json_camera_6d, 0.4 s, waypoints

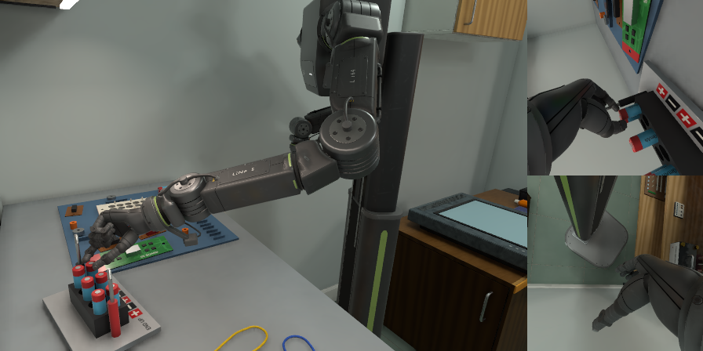R 132 11 1345, -1 57 82, -8 82 -57, 81, tips 13 -10 103, 18 89 104, 3 90 105, -11 90 102, -24 88 86. L -295 147 619, -53 68 -51, 81 22 -55, 10, tips 13 -24 104, 13 -55 105, 5 -38 52, -8 -36 47, -18 -35 43. Base. Camera 1285, 3 -95 -31
{"right": {"position": [0.132, 0.011, 1.345], "rotation": [0.997, 0.074, -0.038, -0.082, 0.816, -0.572], "gripper": 0.081, "thumb": [0.013, -0.010, 0.103], "index": [0.018, 0.089, 0.104], "middle": [0.003, 0.090, 0.105], "ring": [-0.011, 0.090, 0.102], "little": [-0.024, 0.088, 0.086]}, "left": {"position": [-0.295, 0.147, 0.619], "rotation": [0.263, 0.699, 0.665, 0.809, 0.217, -0.547], "gripper": 0.010, "thumb": [0.013, -0.024, 0.104], "index": [0.013, -0.055, 0.105], "middle": [0.005, -0.038, 0.052], "ring": [-0.008, -0.036, 0.047], "little": [-0.018, -0.035, 0.043]}, "base": [0.000, 0.000, 0.000]}

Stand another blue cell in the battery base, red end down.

{"right": {"position": [0.132, 0.011, 1.345], "rotation": [0.996, 0.075, -0.037, -0.083, 0.816, -0.572], "gripper": 0.081, "thumb": [0.013, -0.010, 0.103], "index": [0.018, 0.089, 0.104], "middle": [0.003, 0.090, 0.105], "ring": [-0.011, 0.090, 0.102], "little": [-0.024, 0.088, 0.086]}, "left": {"position": [-0.293, 0.089, 0.600], "rotation": [0.263, 0.699, 0.665, 0.809, 0.216, -0.547], "gripper": 0.012, "thumb": [0.013, -0.022, 0.104], "index": [0.013, -0.057, 0.105], "middle": [0.005, -0.037, 0.060], "ring": [-0.008, -0.034, 0.053], "little": [-0.018, -0.033, 0.048]}, "base": [0.000, 0.000, 0.000]}
